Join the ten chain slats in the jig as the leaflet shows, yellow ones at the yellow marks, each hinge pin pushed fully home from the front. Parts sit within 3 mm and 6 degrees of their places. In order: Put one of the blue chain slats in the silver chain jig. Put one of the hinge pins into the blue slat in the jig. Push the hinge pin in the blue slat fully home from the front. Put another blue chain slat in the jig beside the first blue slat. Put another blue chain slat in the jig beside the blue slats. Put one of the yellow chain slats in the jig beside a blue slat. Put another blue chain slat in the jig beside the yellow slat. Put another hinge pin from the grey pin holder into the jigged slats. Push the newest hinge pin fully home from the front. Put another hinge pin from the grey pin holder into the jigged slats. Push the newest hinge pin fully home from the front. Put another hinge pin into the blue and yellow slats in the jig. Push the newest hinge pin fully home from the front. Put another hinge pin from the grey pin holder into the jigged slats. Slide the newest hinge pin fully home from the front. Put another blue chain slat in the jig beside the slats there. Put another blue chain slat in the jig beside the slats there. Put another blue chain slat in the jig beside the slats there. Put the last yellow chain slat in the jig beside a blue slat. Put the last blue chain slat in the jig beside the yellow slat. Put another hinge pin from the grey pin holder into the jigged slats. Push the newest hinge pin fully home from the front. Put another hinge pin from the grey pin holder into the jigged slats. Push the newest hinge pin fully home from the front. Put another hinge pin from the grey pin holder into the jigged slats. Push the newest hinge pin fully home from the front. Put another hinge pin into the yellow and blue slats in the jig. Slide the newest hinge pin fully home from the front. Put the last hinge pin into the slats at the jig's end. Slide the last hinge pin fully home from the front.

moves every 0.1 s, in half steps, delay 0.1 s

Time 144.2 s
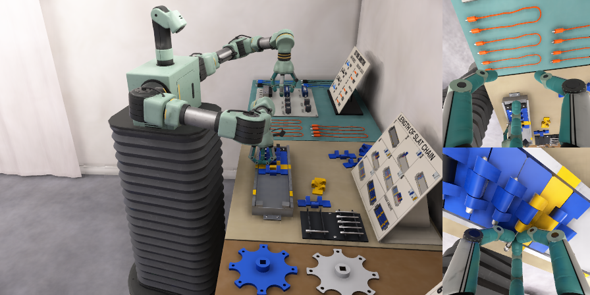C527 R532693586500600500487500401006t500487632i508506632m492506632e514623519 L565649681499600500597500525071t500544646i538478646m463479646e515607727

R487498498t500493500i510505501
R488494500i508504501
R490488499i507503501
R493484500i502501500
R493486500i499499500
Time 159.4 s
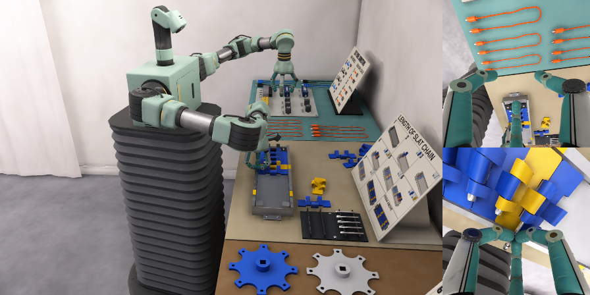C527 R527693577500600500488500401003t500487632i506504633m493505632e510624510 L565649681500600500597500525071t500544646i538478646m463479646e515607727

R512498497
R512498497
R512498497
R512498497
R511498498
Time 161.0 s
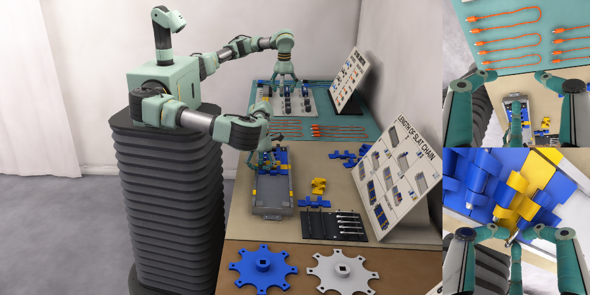C527 R530693577500600500488500401025t500479633i518510633m482510633e510623510 L565649681500600500597500525071t500544646i538478646m463479646e515607727

Ri501500500
R494490499
R497494499
hold
hold
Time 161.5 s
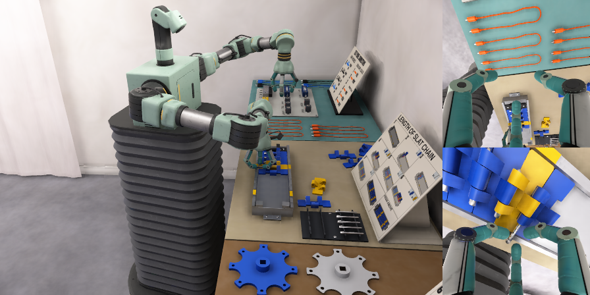C527 R529692577500600500488500401027t500479632i519511633m482510633e510622510 L565649681500600500597500525071t500544646i538478646m463479646e515607727

hold
R497488502501504494500t500492500i506504499m493504499
R496480505503510486500t500487503i514508506m485508506
R495474508505514478500t500485509i516509510m484509510
R494474509508518474500t500488509m488507509
R495476510508520471500
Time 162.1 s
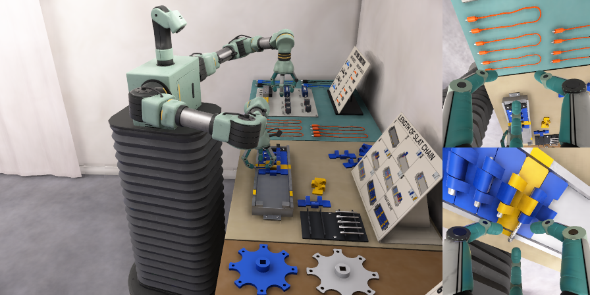C527 R529689578509600502482503402061t500463640i534519641m466519642e509621509 L565649681499600500597500525071t500544646i538478646m463479646e515607727

R493478511511522468500t500497503
R493482511512520469500t500497502
R495486510511518472500t500499500
R494490506507512481500t500499500
R497496502
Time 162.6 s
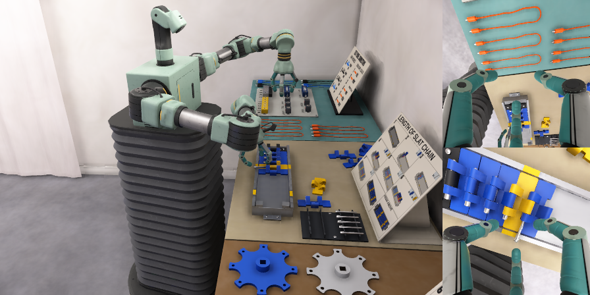C527 R529685580528596506471514405066t500459643i536520643m465520643e509622507 L565649681500600500597500525071t500544646i538478646m463479646e515607727

R497500499
R497506499
R497510499
R499514498
R506510499
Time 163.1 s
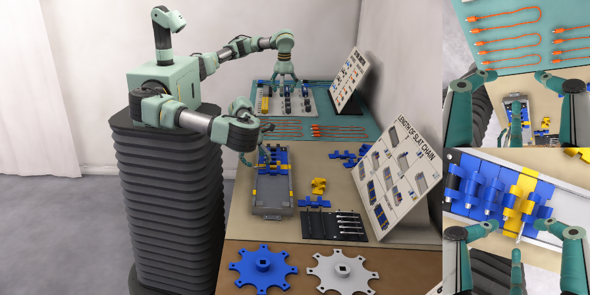C527 R529687580530595506470515406066t500459643i536520643m465520643e508624507 L565649681499600500597500525071t500544646i538478646m463479646e515607727

R513506499
R520500497
R522498498
R524498497
R525498499
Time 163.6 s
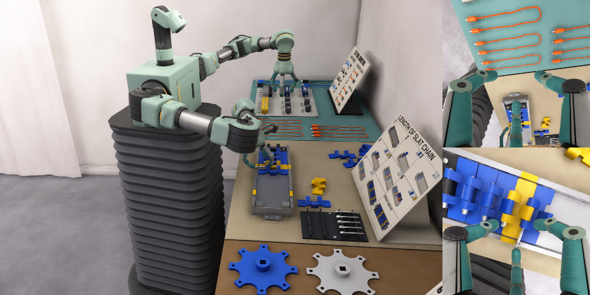C527 R533688580530595506470515406066t500459643i536520643m464520643e508624507 L565649681500600500597500525071t500544646i538478646m463479646e515607727

R525498499
R524498497
R524498497
R524500497
R524500497
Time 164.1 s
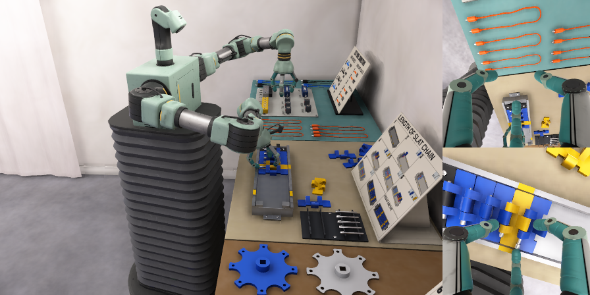C527 R538688580530595506470515406067t500459643i536520643m464521643e509624508 L565649681500600500597500525071t500544646i538478646m463479646e515607727

R521500496
R514498496
R508498498
hold
Rm503499500
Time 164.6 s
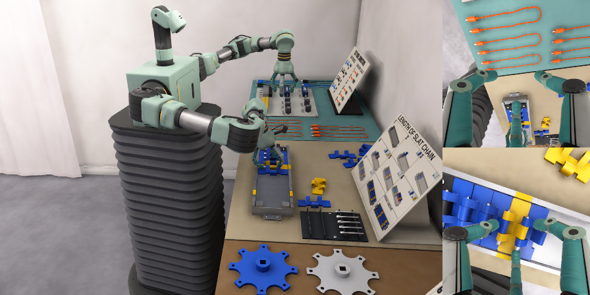C527 R541688580530595506470515406068t500459643i536520643m462521643e509624508 L565649681500600500597500525071t500544646i538478646m463479646e515607727

hold
Rm505499500
R493490500t500505495i492496490m504499500
R479474501t500511490i489494490m503499500
R477460500496502512500t500512490i490494492e507478507
R480454498491502539500t500508494i491495497
R481452477489500554500i490494499
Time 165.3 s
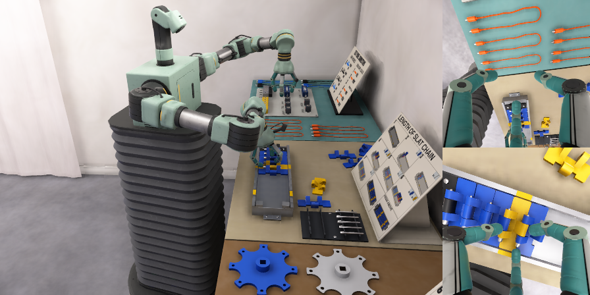C527 R539685580527596505469514406051t500470634i525514633m464520643e510621509 L565649681499600500597500525071t500544646i538478646m463479646e515607727

R471454438490498553500i489494500
R456454393494498536500t500502500i494497500
R440454356t500503500i495498500
R433452337500498507500t500504500i497498500
R429452330t500504500
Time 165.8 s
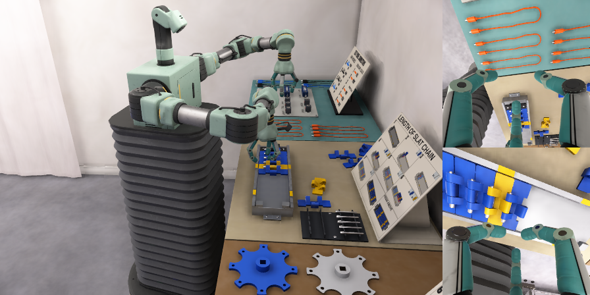C527 R532676563501600500468500405040t500474633i514508633m464520643e502612495 L565650681499600500597500525071t500544646i538478646m463479646e515607727

R429452330500496500500t500507500
R430454332t500510500
R430454332498496501500t500500499i497498498m504498499
R429454330t500499500i500500499m503499496
R429452330t500501500m510495490
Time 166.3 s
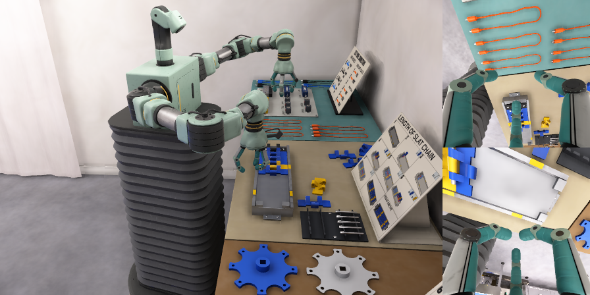C527 R518668530501600500470500405031t500481633i511506632m466519643e474604471 L565649681499600500597500525071t500544646i538478646m463479646e515607727

R429452330500498500500t500502500i501501501m509495491
R429454330t500503500m509495494
R429454330498496501500t500503500m507495498
R429454330m511493499
R431452331498496501500t500500499m508495500
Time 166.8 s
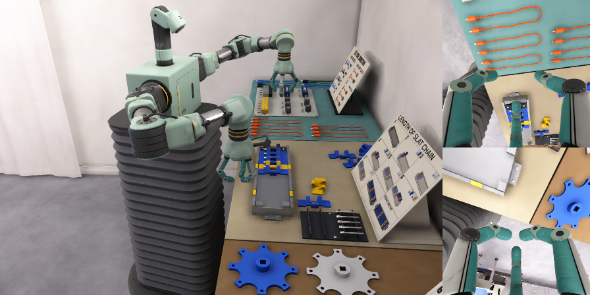C527 R504659497501600500472501404021t500484633i512507633m478512633e440601459 L565649681500600500597500525071t500544646i538478646m463479646e515607727

R432454333t500501499i497498498m503499498
R434456339t500501500i500500499m503499500
R444464370498498501500t500500499i499499499m502499499
R463476417t500501499i497498498m505497498
R483486461498498501500t500500501i501501501m502498500
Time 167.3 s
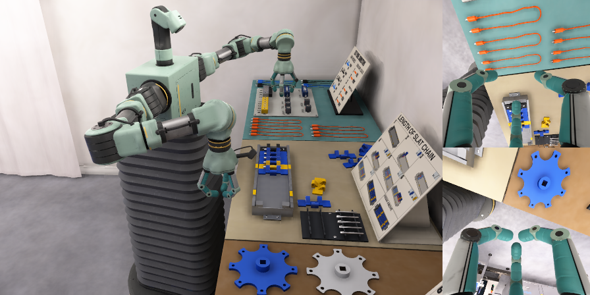C527 R491651466501600501473501404014t500485632i511506632m486508632e421603459 L565649680500600500597500525071t500544646i538478646m463479646e515607727

Rt500501501i499500500m501499500
R499496498t500503499i498499499m503498499
Rt500501500i502501501m501500501
Rt500499500i502501501m500500501
B499501494
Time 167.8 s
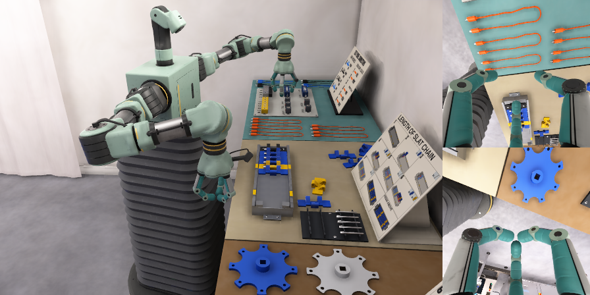C527 R490650463500600500474500404009t500487632i510506631m489506632e420603459 L565649681499600501597500525071t500544646i538478646m463479646e515607727

B498504483
B497507470
B496509459
B495511448
B494514438
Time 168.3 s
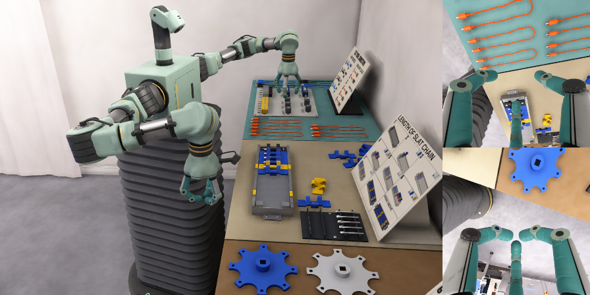C527 R477650462500600500465500406012t500486632i512507632m488507633e404603465 L571649671500600501599500516071t500544646i538478646m463479646e528607721

B493516429
B492517423
B492518419
B492519418
B492519418
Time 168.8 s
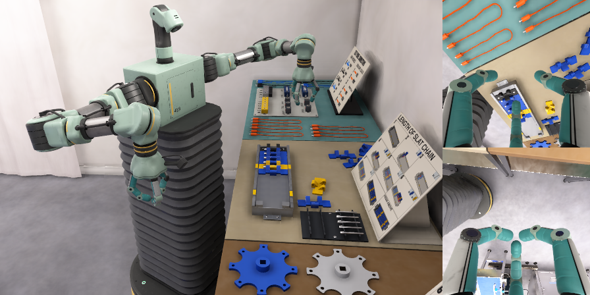C527 R438650465500600500442500419012t500486632i512507632m488507633e368603489 L584649643500600501600500490071t500544646i538478646m463479646e556607702

B492518419
B493517423
B494515429
B494514437
B494512446
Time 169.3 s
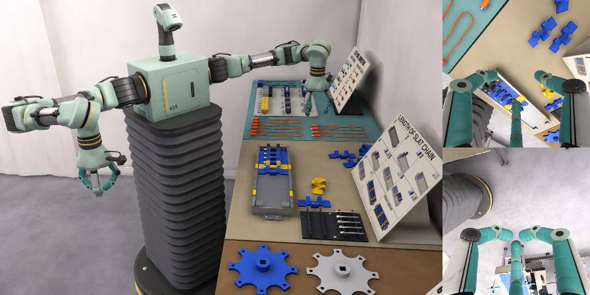C527 R401650480500600500422500437012t500486632i512507632m488507633e340603519 L589649612500600501593500464071t500544646i538478646m463479646e577607676

B495510457
B497506469
B498504482
hold
hold
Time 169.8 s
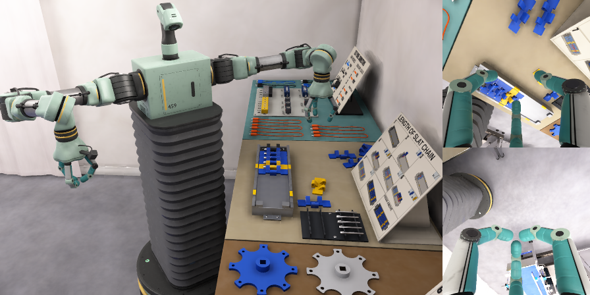C527 R386650489500600500415500447012t500486632i512507632m488507633e332603533 L588649598500600501588500453071t500544646i538478646m463479646e584607665

hold
hold
hold
L522520517500480500500
L549544531500458500500
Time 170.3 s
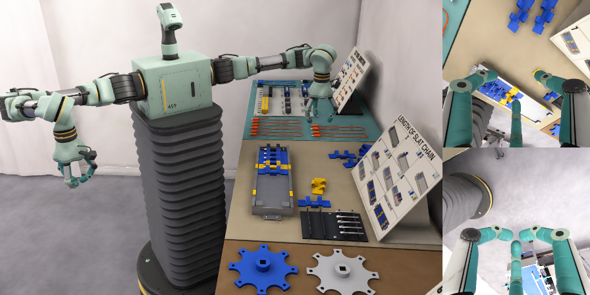C527 R386650489500600500415500447012t500486632i512507632m488507633e332603533 L588649598500600501588500453071t500544646i538478646m463479646e583607666

L580574550500434500500
L598590560499420498500
L607598568499412498500
L610602569499410498500
L610602569499410498500
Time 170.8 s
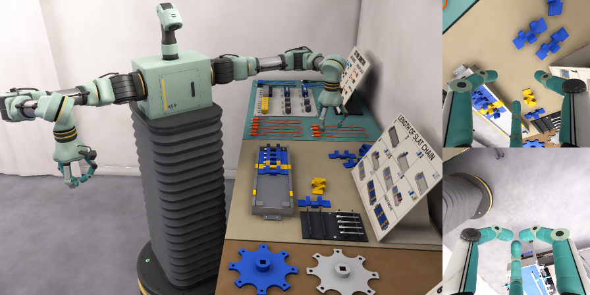C527 R386650489500600500415500447012t500486632i512507632m488507633e332603533 L605665607499600501600501498071t500544646i538478646m463479646e581612673

L604602565499414498500
L578602551501434497500
L549596533501458497500
L522578517
L507554507499492498500
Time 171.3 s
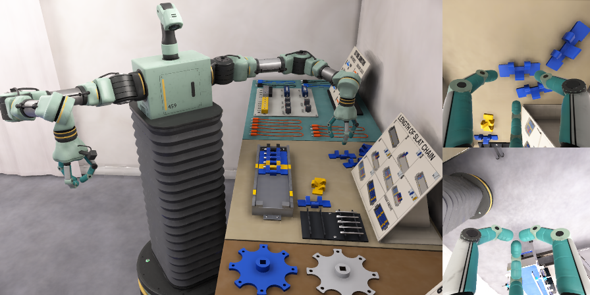C527 R386650489500600500415500447012t500486632i512507632m488507633e332603533 L622685617500600501590500544071t500544646i538478646m463479646e581616673

L501530502
L498512501
hold
hold
hold
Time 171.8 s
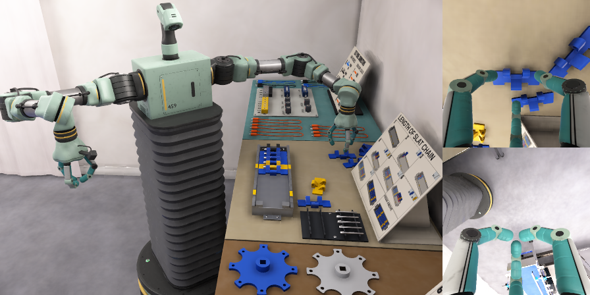C527 R386650489500600500415500447012t500486632i512507632m488507633e332603533 L622691617500600500589500545071t500544646i538478646m463479646e582616673

hold
hold
hold
L501498502
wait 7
L496516500
L494534499
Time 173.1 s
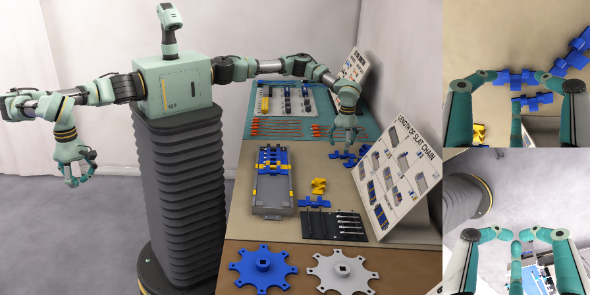C527 R386650489500600500415500447012t500486632i512507632m488507633e332603533 L623691617500600500589500545071t500544646i538478646m463479646e582617673

L494548499
L497546499
L498532501
hold
hold
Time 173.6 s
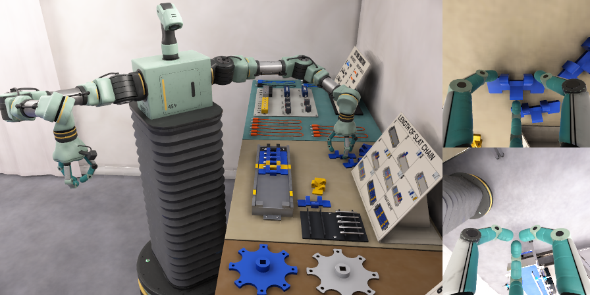C527 R386650489500600500415500447012t500486632i512507632m488507633e332603533 L622699617500600500589500545071t500544646i538478646m463479646e582619671

hold
L498498501
hold
Lt500495500i496503500m504502500
hold
Lt500495500
Lt500499500i499500500m500500501
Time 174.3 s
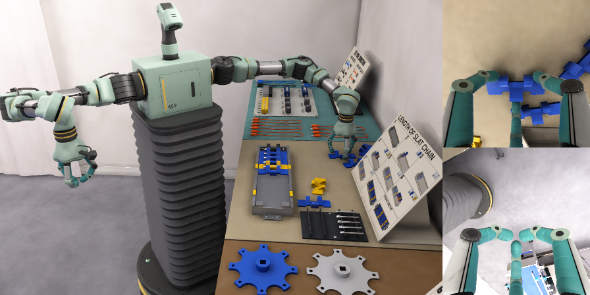C527 R386650489500600500415500447012t500486632i512507632m488507633e332603533 L622700617500600500589500545065t500540647i535479646m465480647e582619671

Lt500495499i493504499m506504499
Lt500490498i487508497m513508497
Lt500486497i482511495m518510495
Lm516509495
L498486501t500485496i483512495
L498468501t500484496i484513495m511506497
L498438501t500485496i485514495
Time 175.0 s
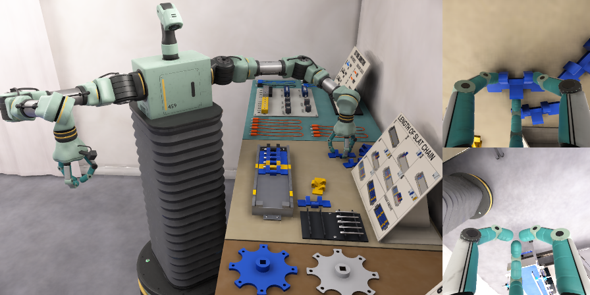C527 R386650489500600500415500447012t500486632i512507632m488507633e332603533 L622698617500600500589500545056t500538646i532479646m472484645e582619671

L496408500
L477392489
L444396466500502500500i485515494
L406420438
L374452418502504499500
